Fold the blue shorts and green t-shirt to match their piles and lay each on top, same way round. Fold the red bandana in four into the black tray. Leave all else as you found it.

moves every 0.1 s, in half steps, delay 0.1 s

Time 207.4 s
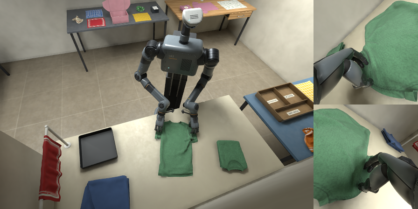C554 R520807410500600500471500404046t516515624i526578625m506578625r485578621e474742506 L590807407500600500477500597046t517485624i526422625m506422625r485422621e624740509

R492506503 L503506500
R492506503 L503506500
Rt500501499 L501506501
R496508501
L500506500
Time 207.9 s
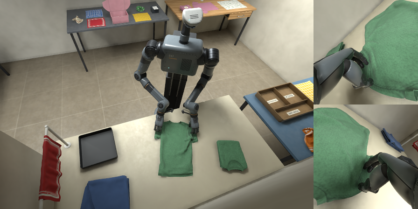C554 R518807410500600499472499404046t517515623i526578625m506578624r485578621e473742506 L590807407501600499477501597046t517485624i526422625m506422625r485422621e624740509

R499506501t500503500i500497500m500498500r500497500 Lt500498500i500503500m500502500r500503500
Rt500505500m500499500r501494500 Lt500492499i500504499m500503499r501506500
Rt501514498i499492499m500496499 Lt501483497i499509499m500505499
Rt502523496i499488498m500493499r500495500 Lt502478495i499512498m500507498r500505500
Rt502524494i499487497m500492498r500497500 Lt502480495i499513498m500507499r500504500
Rt501518495i499489498m500492499r500496500 Lt501488497m500506499r500505500
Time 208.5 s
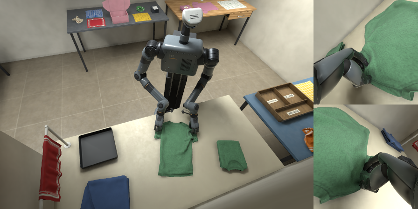C554 R518807410500600499472499404022t518532621i526569623m506572623r485572621e473742506 L590808407501600499477501597021t518467621i526431623m506428623r485428621e624740509

Rt500505499i500495500r501494500 L501504501t500499501i500504500m500504500r500506500
R500504500t499495503i500500501m500497501r501494500 L501504501t499505503i500500501m500502501r501506500
Rt499492503r501494500 Lt499507503
R500506500t499492503i500502501r500496500 L499506501t499506502i500499501m500501501r500504500
Rm500499501r500497500 Lt499505501i500499501
